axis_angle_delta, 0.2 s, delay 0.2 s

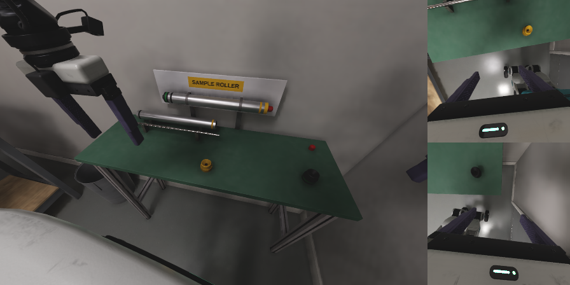R 415 -351 253, 0 0 -100, 0 -100 0, 128. L 311 339 252, 5 -4 -100, 10 -99 4, 115. Base. Camera 147 27 479, 67 24 -70, 34 -94 0

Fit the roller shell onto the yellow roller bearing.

right position: 0.0 0.0 0.0
left position: 7.4 3.8 -5.0; rotation: -0.30 -0.43 0.85 27.7; gripper: 6.2
base: 0.0 0.0 0.0
